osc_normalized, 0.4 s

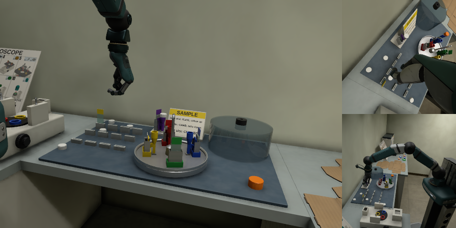R 669 -164 155, 26 54 -80, -36 -71 -60, 0, tips 38 60 111, 20 42 64, 5 45 116. Base. Camera -186 -270 313, 96 -12 -26, -10 -99 7

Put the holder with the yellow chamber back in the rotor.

[0.106, 0.133, -0.253, -0.015, -0.004, 0.149, 1.00, 0.000, 0.000, 0.000, 0.000, 0.000, 0.000, 0.000, 0.000, 0.000, 0.000, 0.000, 0.000]
